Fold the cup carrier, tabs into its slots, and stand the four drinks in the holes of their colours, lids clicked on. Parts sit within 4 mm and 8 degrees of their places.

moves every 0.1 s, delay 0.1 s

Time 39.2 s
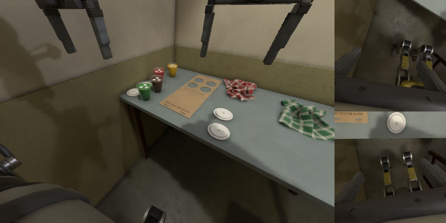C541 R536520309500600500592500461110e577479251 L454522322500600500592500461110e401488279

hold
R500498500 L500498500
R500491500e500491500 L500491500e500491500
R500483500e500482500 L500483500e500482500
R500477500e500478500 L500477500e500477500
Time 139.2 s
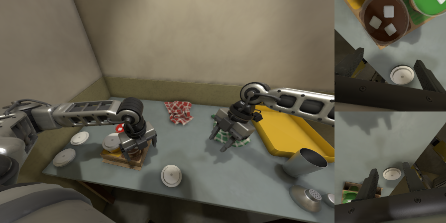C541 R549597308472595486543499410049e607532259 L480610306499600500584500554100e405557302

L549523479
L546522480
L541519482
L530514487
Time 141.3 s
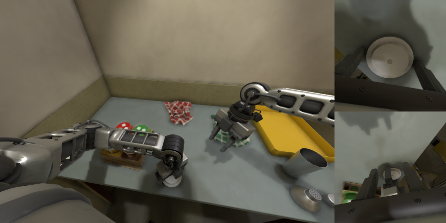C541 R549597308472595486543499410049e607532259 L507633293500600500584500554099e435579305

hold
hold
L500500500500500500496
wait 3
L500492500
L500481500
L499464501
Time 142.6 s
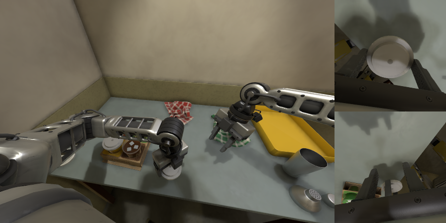C541 R549597308472595486543500410049e607533259 L503614296500600501584500554086e434571311

L455487539e447466492
L451495541
L451497542
L451499542
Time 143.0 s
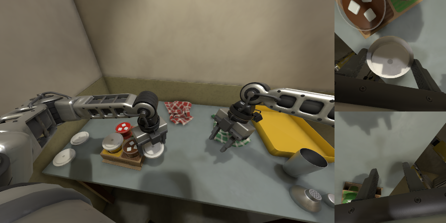C541 R549597308472595486543499410049e607533259 L485605312500600500584500554086e413555309

L451499542
L451498542
L451498542
L453499540
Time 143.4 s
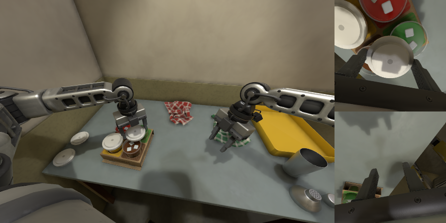C541 R549597308472595486543500410049e607533259 L464604330500600500584500554086e399547299

L458499536
L469499527
L480499517
L491499508
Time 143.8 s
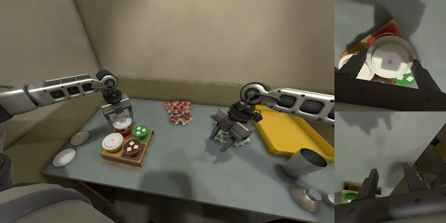C541 R549597308472595486543500410049e607533259 L446604345500600500584500554086e394543295

hold
hold
hold
L502505497497500498500
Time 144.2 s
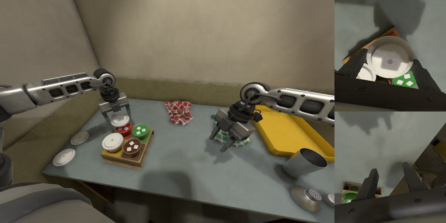C541 R549597308472595486543499410049e607533259 L444604347500600500584500554086e394543295

L504509494495500496500
L505511493494500496500
L505510494494500496500
L503508496496500497500
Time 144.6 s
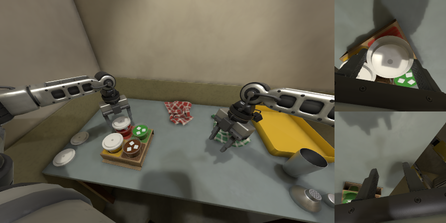C541 R549597308472595486543499410049e607533259 L446607345505600493584500554086e395544296

L501505498
L501502498
L501501497
L501502498503500502500
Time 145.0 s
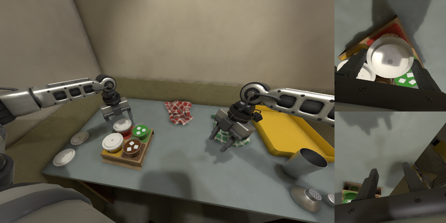C541 R549597308472595486543499410049e607533259 L446609344507599491584499554086e395545296

L501503499506500504500
L500504500507500505500
L500504500506500504500
L500503500
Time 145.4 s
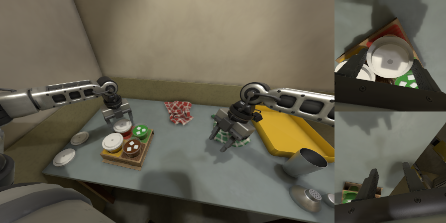C541 R549597308472595486543499410049e607533259 L446611343501600499584500554086e394545295

L500502500
hold
hold
hold
L500500500500500500510
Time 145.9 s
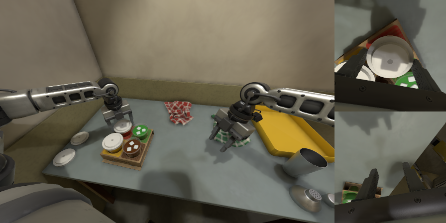C541 R549597308472595486543499410049e607533259 L446611343500600500584500554086e394545295

L500500500500500500509
hold
hold
L500498500
L500494500
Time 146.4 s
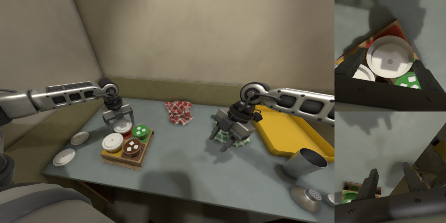C541 R549597308472595486543499410049e607533259 L446611343500600500584500554095e394545295

L500490500
L500489500
L500492500499500500460
L500497500499500500460
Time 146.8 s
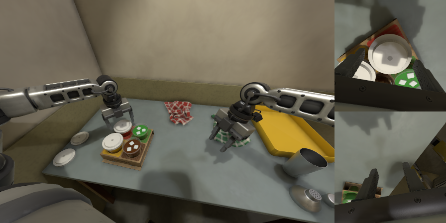C541 R549597308472595486543499410049e607533259 L446608343500600500584500554095e394544295

L500502501500500500475
L500505500
L500506500
L500506500
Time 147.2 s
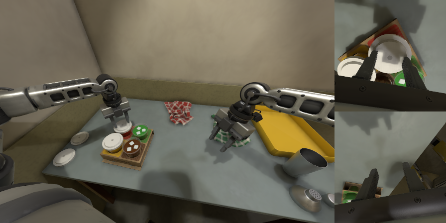C541 R549597308472595486543499410049e607533259 L446608344500600500584500554050e394544295

L500506500
L500509500
L500510500
hold
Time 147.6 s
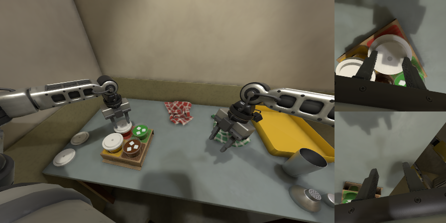C541 R549597309472595487543500410049e607533259 L446609344500600500584500554050e394544295

hold
hold
L500501499
L499491499500500500500
L494476497501499501500
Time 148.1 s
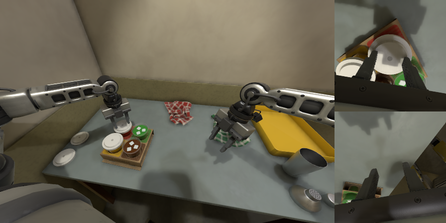C541 R549597308472595486543499410049e607533259 L446609343500600499584501554050e394544295

L487467493503498502540
L472478485505496503540
L457496478506495505540
L449512474507494506517
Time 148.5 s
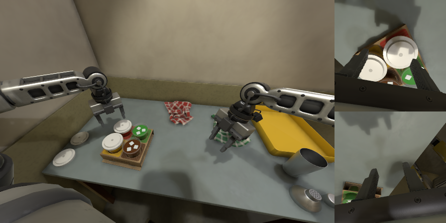C541 R549597308472595486543499410049e607532259 L437599339496600505582500558091e389538289

L447522472507494506500
L446526472507494507500
L446526472508494507500
L447526472508494507500e497475472
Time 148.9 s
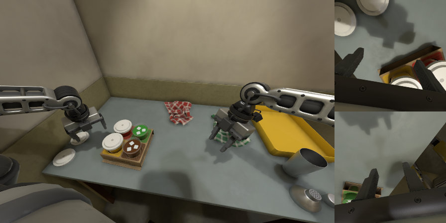C541 R549597308472595486543499410049e607532259 L414608327485598515576502565100e381524271

L447526472508494507500e499482477
L449524474508494506500
L453522476507494506500
L466516482505496504500
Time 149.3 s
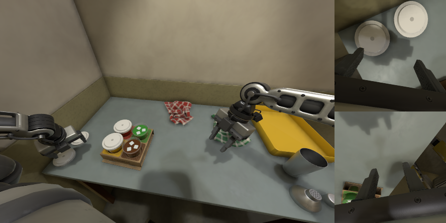C541 R549597308472595486543499410049e607532259 L392619315474593525570500572100e381515261

L479510489503497503500
L490505495
L497502498
hold
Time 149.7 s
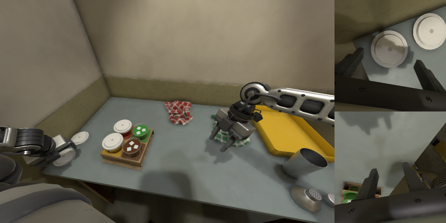C541 R549597308472595486543499410049e607532259 L384623311470591527567500574100e381514259

hold
L498504502
L496509504
L494515505
L493519506
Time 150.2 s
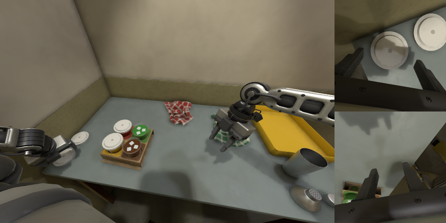C541 R549597308472595486543500410049e607532259 L383625312470591527567500574100e380515260

L494517506
L495512504
hold
L500501500
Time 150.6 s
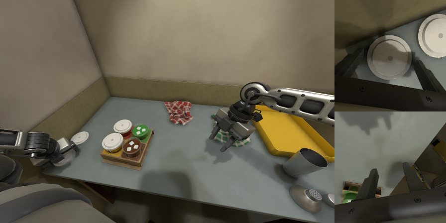C541 R549597308472595486543499410049e607532259 L380632314470591527567500574100e380520264

hold
L500500500500500500484
hold
hold
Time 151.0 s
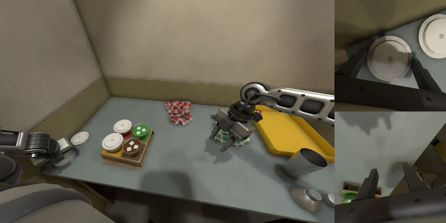C541 R549597308472595486543499410049e607532259 L380632314470591527567500574086e380520265

hold
hold
L500500500500500500496
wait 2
L502492498
L505482496
L511468495
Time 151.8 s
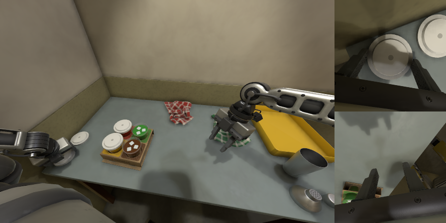C541 R549597308472595486543499410049e607532259 L381630313470591527567500574086e380519264

L520458496500501500500e502476475
L533456502500503500500
L545461509500504500500
L554472514499504500500
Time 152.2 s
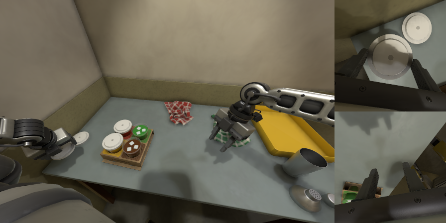C541 R549597308472595486543500410049e607533259 L392612313470591528569500572086e381511256

L559482519500505500500
L561486524500506500500
L561487526500506500500
L561487523500505499500
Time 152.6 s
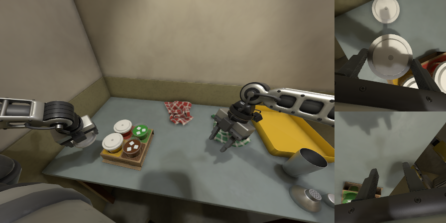C541 R549597308472595486543499410049e607532259 L417604322472591530574501567086e381518265

L561487519500505499500
L561487518501505500500
L560487520501505500500e536544553
L560487522500506500500e543536551
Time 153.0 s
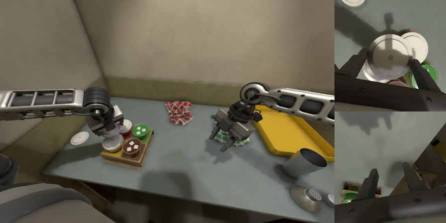C541 R549597308473595486543499410049e607532259 L443598330475591532579500561086e387538286

L558490521500506500500
L545503520500504500500
L529515519500503500500
L512519514
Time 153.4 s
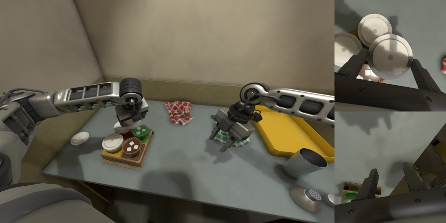C541 R549598308472595486543500410049e606533259 L465597339477591533583501555086e405551305

L502518508
L498511504
hold
hold
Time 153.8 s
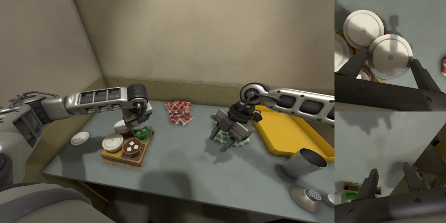C541 R549598308472595486543499410049e607533259 L466603343478591534584500554086e409554306

L500500499
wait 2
L502504497498500498500
L504508493495500497500
L505510492494500496500
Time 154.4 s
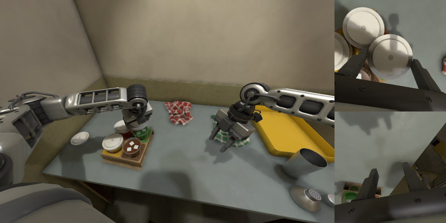C541 R549598308472595486543499410049e607533259 L467604342479593532584500554086e408554306

L505510493494500496500
L503507496496500497500
L501505498
L501502498
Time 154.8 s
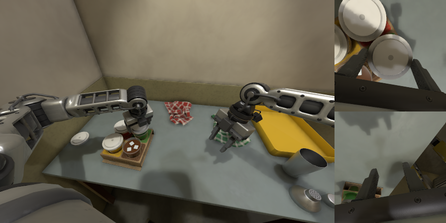C541 R549598308472595486543499410049e607533259 L469608339484595525584500554086e408555305

L502501497501500501500
L502502497503500503500
L501504498506500504500
L500505499507500504500
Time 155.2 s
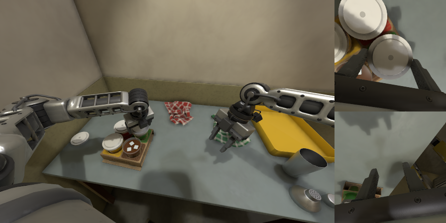C541 R549598308472595486543499410049e607533259 L469609338481594528584500555086e409556306

L500504500506500504500
L500503500
hold
hold
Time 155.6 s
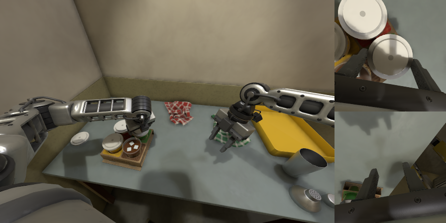C541 R549598308472595486543499410049e607533259 L469610338477591535584500555086e411558306

hold
L500500501500500500510
L500500501500500500509
hold
hold
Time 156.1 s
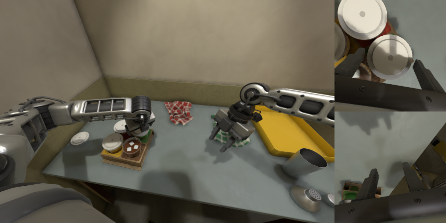C541 R549598308472595486543499410049e607533259 L469610338477591535584500555095e411558306

L500500500498500498500
L500499500494500496500
L499497500491500494500
L499496501488500492500
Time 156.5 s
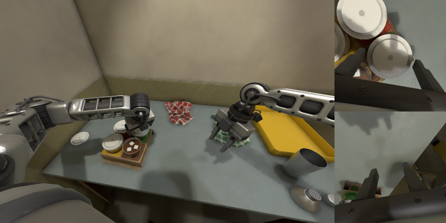C541 R549598308472595486543499410049e607533259 L469610338481594529584500554095e410557306

L500496501486500491500
L500495501485500491500
L500495501487500491500
L500496501489500492500
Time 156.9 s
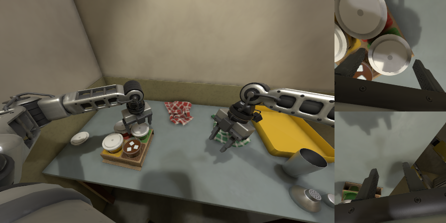C541 R549598308472595486543499410049e607533259 L469608339494599509584500555095e407554304

L499498500492500495460
L499499500496500498460
L500502500499500500467
L500504500
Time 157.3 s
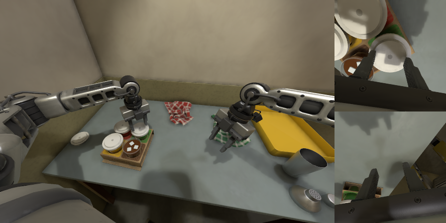C541 R549598308472595486543499410049e607533259 L469607339500600500584500555050e406553304

L500506500
L500507500
L500508500
L500510500
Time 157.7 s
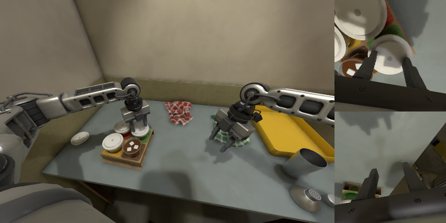C541 R549597308472595486543500410049e607533259 L469609339500600500584500554050e406554304

L500511500
hold
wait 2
L500513499
L500515499
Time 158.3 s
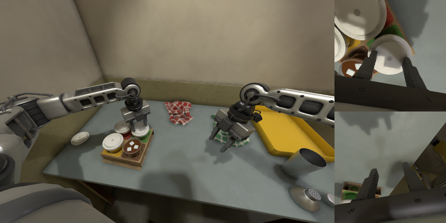C541 R549598309472595487543500410049e607533259 L469609339500600500584500554050e406554304

hold
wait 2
L500507499
L500497499
L499479500
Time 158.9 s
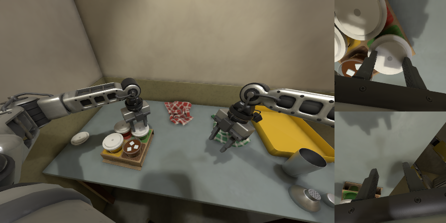C541 R549598309472595487543500410049e607533259 L469609339499600500584501554050e406554304

L496460500501499500540
L484457500501496501540
L470468501501492502532
L456489501502488502500
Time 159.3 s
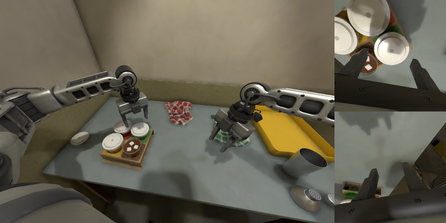C541 R549597308472595486543500410049e607533259 L466596339499600500583501556090e404549304

L447509501502486503500
L443521501502485503500
L443524502502485504500
L444525502503485504500
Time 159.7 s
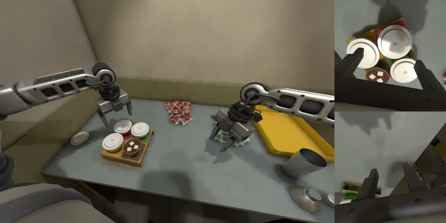C541 R549597308472595486543500410049e607533259 L445597339495600503570502572100e392542292

L444525501503485504500
L443525501502484503500
L444525502502485503500
L444525501503485504500
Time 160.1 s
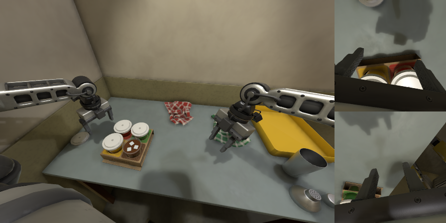C541 R549597308472595486543500410049e607533259 L420608340489599504551502586100e385534282

L444524501503485504500
L447522501502486503500
L453520501502487503500
L466515500502491503500
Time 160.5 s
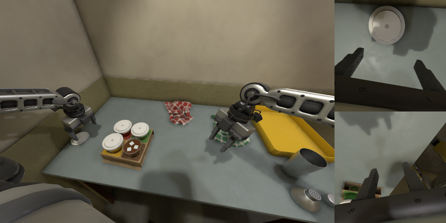C541 R549597308472595486543500410049e607533259 L396618340483598505531501595100e383530278

L479510500501494502500
L490505500
hold
hold
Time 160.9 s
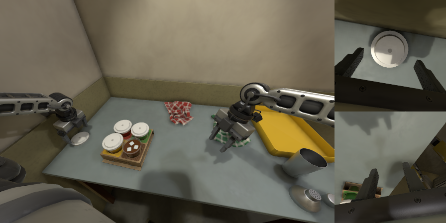C541 R549598308472595486543500410049e607533259 L385623340480598504521500598100e384531279

hold
L499504500
L498510500
L497516500
L496520501
